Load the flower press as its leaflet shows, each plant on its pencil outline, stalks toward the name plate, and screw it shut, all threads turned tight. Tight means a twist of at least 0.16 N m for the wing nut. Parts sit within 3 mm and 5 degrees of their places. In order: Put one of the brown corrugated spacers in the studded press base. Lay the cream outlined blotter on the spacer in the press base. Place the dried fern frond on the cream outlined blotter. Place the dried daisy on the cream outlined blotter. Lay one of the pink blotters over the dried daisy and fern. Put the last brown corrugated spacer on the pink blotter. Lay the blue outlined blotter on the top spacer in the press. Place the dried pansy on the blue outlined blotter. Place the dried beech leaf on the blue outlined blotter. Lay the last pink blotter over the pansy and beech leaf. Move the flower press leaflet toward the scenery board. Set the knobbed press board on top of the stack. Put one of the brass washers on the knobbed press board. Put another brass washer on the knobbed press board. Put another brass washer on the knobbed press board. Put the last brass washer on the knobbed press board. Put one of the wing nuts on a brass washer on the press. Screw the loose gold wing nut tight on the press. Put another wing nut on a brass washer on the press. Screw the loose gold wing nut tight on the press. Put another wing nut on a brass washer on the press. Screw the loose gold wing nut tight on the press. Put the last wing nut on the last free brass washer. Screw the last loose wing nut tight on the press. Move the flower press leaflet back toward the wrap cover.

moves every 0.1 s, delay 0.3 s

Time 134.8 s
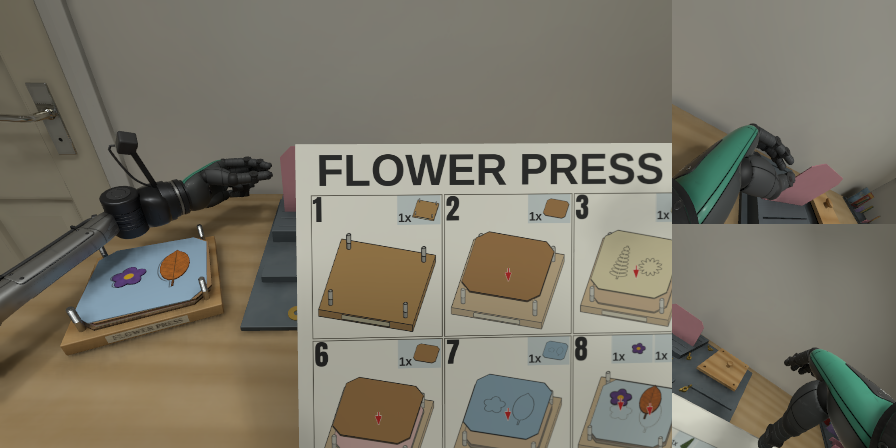C531 R580499301500591542500458591096t515488623i521606624m504606625r487607622l472604602e623530225 L464556379600500507507500400007t515465625i524442625m506442625r490460566l479461560e400563270 E499513

hold
R500500500
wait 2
L507502498
L514503497500499500500
L517503497e504508500
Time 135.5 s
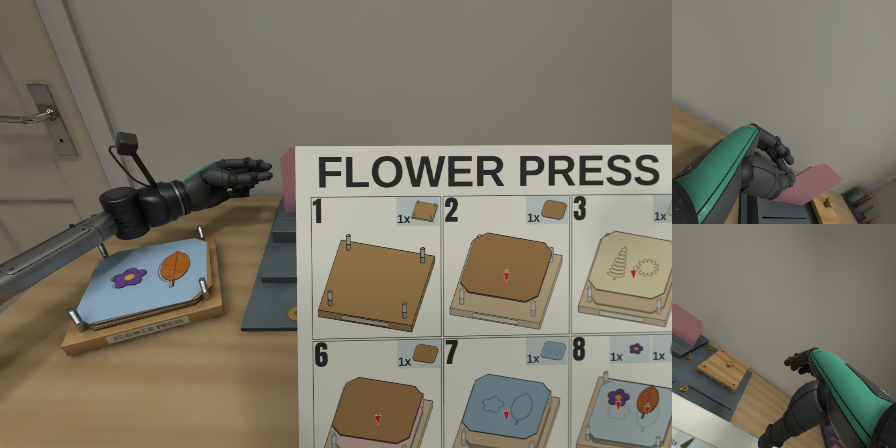C531 R580499302500591542500458591096t515488623i521606624m504606625r487607622l472604602e623530225 L464557380600500507507500400007t515465625i524442625m506442625r490460566l479461560e398560270 E499513

L515501498e505508500
L513500499e505507501
L511500500e504504502
L507500500e502502501
Le501501500
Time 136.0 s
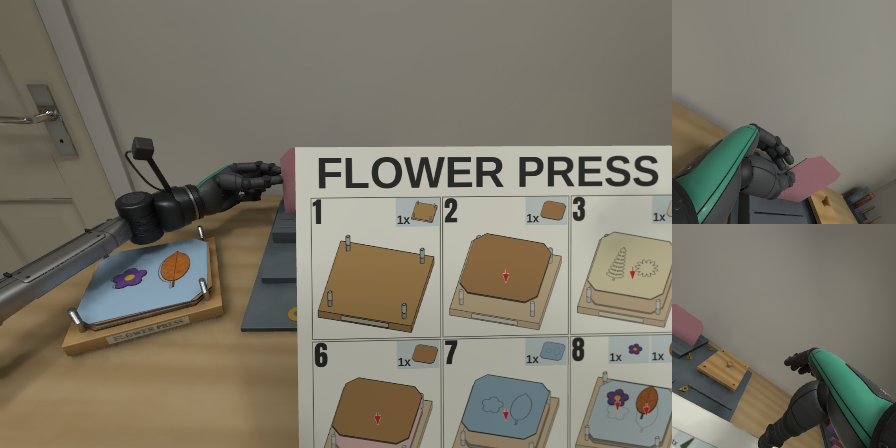C531 R580499302500591542500458591096t515488623i521606624m504606625r487607622l472604602e623530225 L470558379600500508508500400007t515465625i524442625m506442625r490460566l479461560e400563270 E499513

hold
hold
hold
hold
hold
L499500500
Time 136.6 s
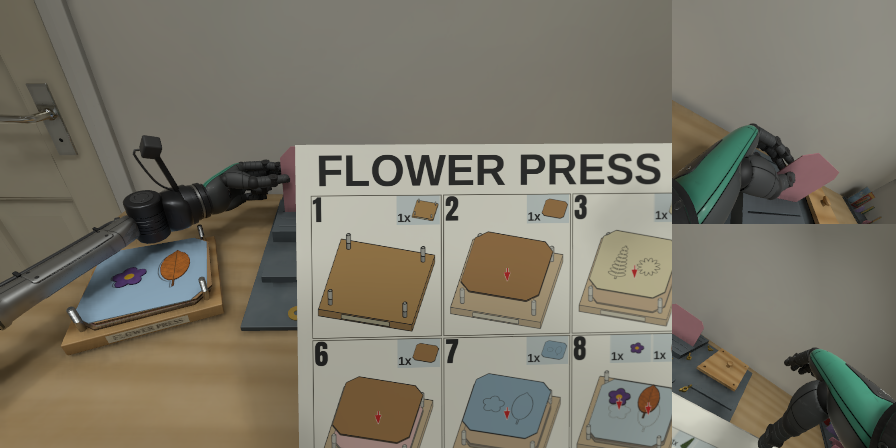C531 R580499301500591542500458591096t515488623i521606624m504606625r487607622l472604602e623530225 L472558378600500508508500400007t515465625i524442625m506442625r490460566l479461560e401563270 E499513

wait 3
Lt500494500i500505500m500505500
hold
Lt500494500i500505500m500505500
Lt500497499i500502499m500501499
L500494499t501490496i499504498m499504497r500500499l500500499
